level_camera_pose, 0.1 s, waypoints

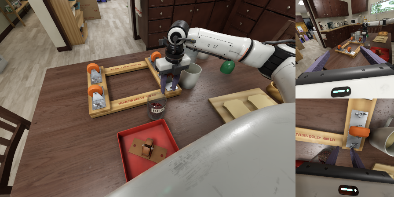R 99 430 415, 0 100 0, 94 0 33, 46. L -478 195 78, 53 17 83, 84 1 -54, 128. Base. Head -29 50. Camera 504, 0 77 64, 100 0 0
R525607354500600500594500533046 L381549270553517583584501446128 B500500500 E500500

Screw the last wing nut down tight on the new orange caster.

R520607356500600500594500533046 L381549269 E503498
